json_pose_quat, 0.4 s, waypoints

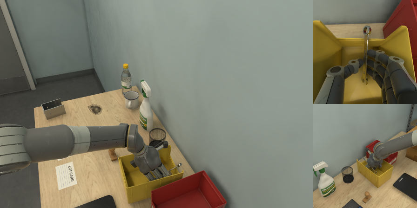R 655 528 52, 44 21 -88, 58 -81 9, 7, tips 0 -16 175, 30 15 178, 0 14 178, -30 14 177. Camera 806 -34 903, -25 74 -63, 94 35 4
{"arm": {"position": [0.655, 0.528, 0.052], "rotation": [0.031, -0.919, -0.305, -0.248], "gripper": 0.007, "thumb": [0.000, -0.016, 0.175], "index": [0.030, 0.015, 0.178], "middle": [0.000, 0.014, 0.178], "ring": [-0.030, 0.014, 0.177]}}

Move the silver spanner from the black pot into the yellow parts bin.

{"arm": {"position": [0.655, 0.527, 0.053], "rotation": [0.029, -0.921, -0.305, -0.240], "gripper": 0.009, "thumb": [0.000, -0.018, 0.176], "index": [0.030, 0.008, 0.178], "ring": [-0.030, 0.008, 0.178]}}
